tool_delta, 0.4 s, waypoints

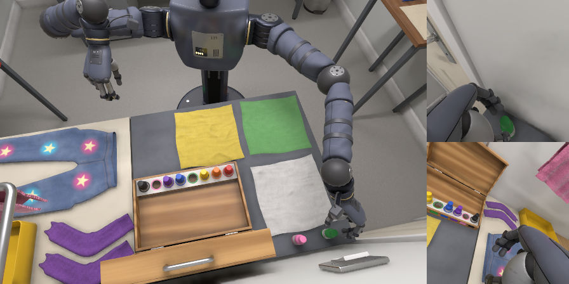R -307 590 453, 0 100 0, -12 0 -99, 38, tips 15 20 125, 24 73 125, 6 73 125, -10 40 66, -22 39 59. L 368 764 57, -16 93 -34, -90 0 43, 35, tips 14 -22 124, 24 -72 125, 6 -72 125, -10 -40 66, -21 -40 59. Base. Camera 863, -1 91 42, 100 1 0

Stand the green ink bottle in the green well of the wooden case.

R500500500500500500499t500500500i500500500m500500500r500500500l500500500 L495493531500500500499t500500500i500501500m500500500r500500500l500500500 B500500500
